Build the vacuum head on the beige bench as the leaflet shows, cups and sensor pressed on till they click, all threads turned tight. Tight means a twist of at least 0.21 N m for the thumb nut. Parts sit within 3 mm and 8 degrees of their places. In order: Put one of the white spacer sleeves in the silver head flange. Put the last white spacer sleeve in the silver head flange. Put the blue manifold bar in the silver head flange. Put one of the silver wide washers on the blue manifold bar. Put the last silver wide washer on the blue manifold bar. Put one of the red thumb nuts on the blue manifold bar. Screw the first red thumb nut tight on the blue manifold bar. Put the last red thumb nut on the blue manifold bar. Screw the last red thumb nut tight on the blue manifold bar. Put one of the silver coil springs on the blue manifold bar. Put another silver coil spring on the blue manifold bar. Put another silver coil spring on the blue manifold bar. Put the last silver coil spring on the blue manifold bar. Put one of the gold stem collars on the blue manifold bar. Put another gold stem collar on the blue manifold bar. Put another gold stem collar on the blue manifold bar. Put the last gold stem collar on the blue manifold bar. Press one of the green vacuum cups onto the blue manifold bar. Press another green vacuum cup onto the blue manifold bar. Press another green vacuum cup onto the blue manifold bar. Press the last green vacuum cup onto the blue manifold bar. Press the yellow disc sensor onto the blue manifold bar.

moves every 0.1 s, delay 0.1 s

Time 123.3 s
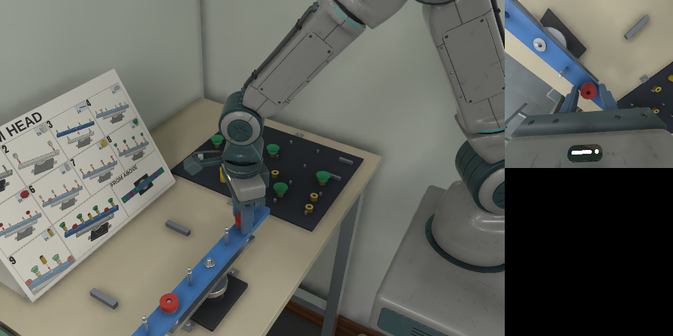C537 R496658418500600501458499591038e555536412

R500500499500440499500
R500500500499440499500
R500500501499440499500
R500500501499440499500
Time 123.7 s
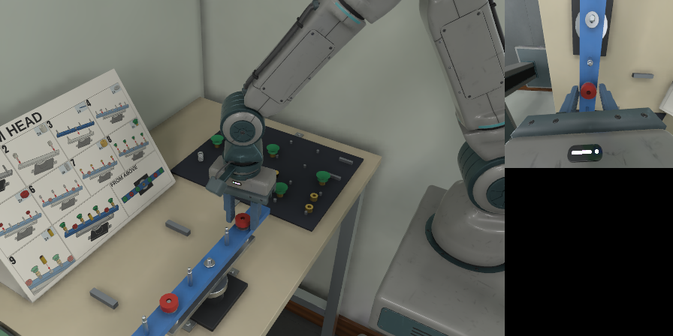C537 R496658418500600501405500530038e556536418

R500500500500440500500
R500500500500439500500e501501513
R501500500499441499500
R500500500499449499500
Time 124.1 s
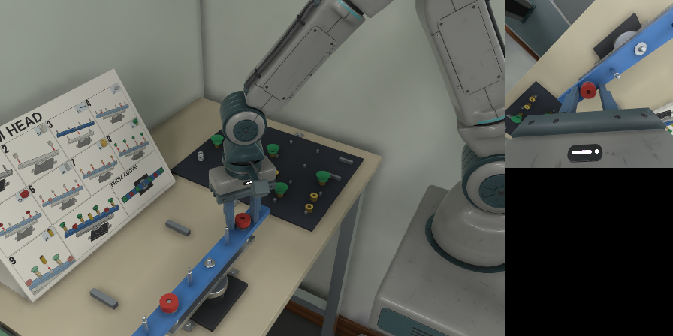C537 R496658418499600501414500449038e556536424

R500500500500463500461
R500500500500491500500
R501500500500519500500
R501500500500542500500
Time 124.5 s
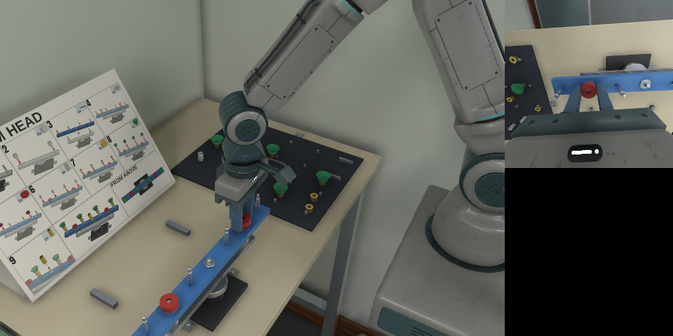C537 R496658418500600501449501414029e556537428

R501500500500554501500
R501500500500560501500
R501500500501561501500
R500500499501561501500
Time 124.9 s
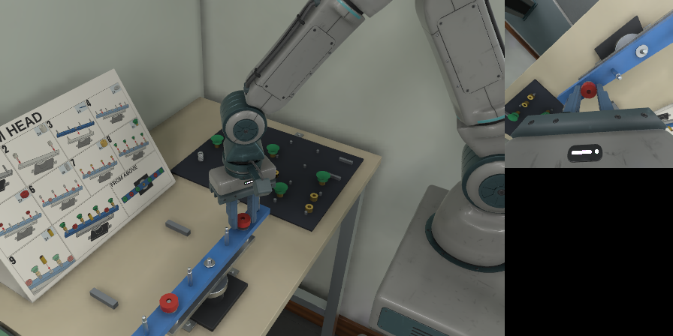C537 R496658418500600501407500464028e556536423

R500500499501560501500
R500500499500560501500e499500481
R499500500500560501500
R499500500501560501500
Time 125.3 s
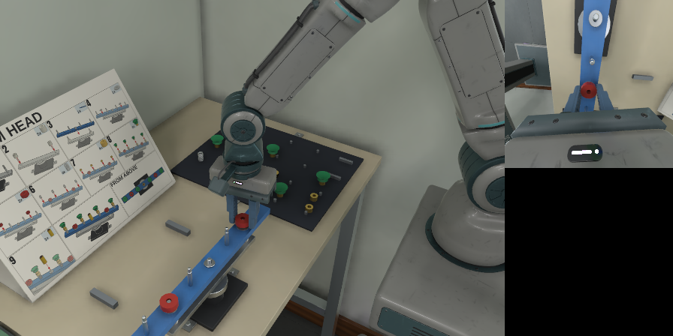C537 R496658418500600501411500546028e555536416

R499500500501560501500
R499500500501560502500
R498500500501561502500
R498500501502561502500
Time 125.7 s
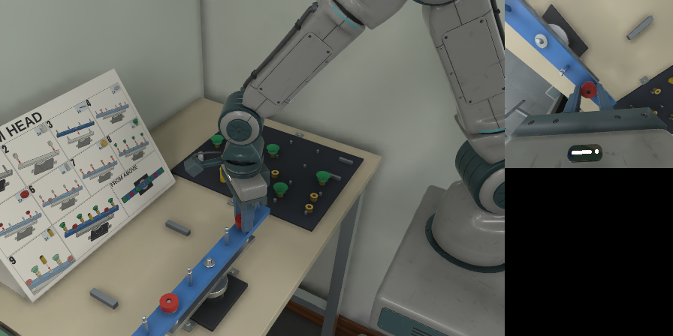C537 R496659418501600500474500596028e555536410

R498500501502560501500
R498500501502560501500
R498500501502560501500
R499499502502560501500
